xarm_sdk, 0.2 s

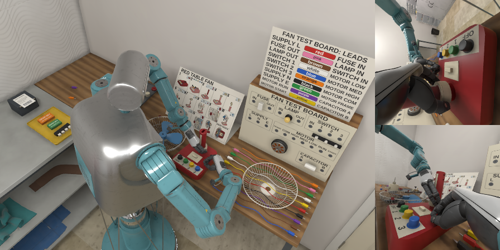R 394 -92 53, -22 72 -66, 57 65 51, 0, tips 14 41 123, 21 51 125, 4 49 124. L 427 -4 70, 56 -14 -82, 24 97 0, 50, tips 14 -13 124, 20 -78 125, 5 -78 126. Base. Camera -235 -810 1281, 41 57 -71, 83 -56 2
right.set_servo_cartesian([393.8, -91.9, 53.2, 142.6, -33.6, 161.5])
right.set_gripper_position(0)
right.move_thumb(14.4, 40.6, 123.4)
right.move_index(20.9, 50.5, 125.1)
right.move_middle(4.1, 49.3, 124.0)
left.set_servo_cartesian([426.5, -4.4, 70.3, -179.7, 35.2, 166.3])
left.set_gripper_position(444)
left.move_thumb(14.3, -12.6, 124.4)
left.move_index(20.1, -77.8, 125.2)
left.move_middle(5.1, -77.6, 125.8)
base.move(0.0, 0.0, 0.0)

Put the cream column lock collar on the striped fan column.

right.set_servo_cartesian([393.8, -92.0, 50.0, 143.1, -33.7, 161.3])
right.move_thumb(15.5, 43.9, 122.8)
right.move_index(21.0, 48.8, 124.2)
right.move_middle(3.9, 49.6, 124.0)
left.set_servo_cartesian([427.5, -2.8, 69.4, -179.7, 35.2, 149.5])
left.set_gripper_position(310)
left.move_thumb(15.7, -25.7, 123.3)
left.move_index(20.3, -69.7, 124.3)
left.move_middle(5.7, -72.9, 125.1)
base.move(-0.1, 0.1, 0.0)
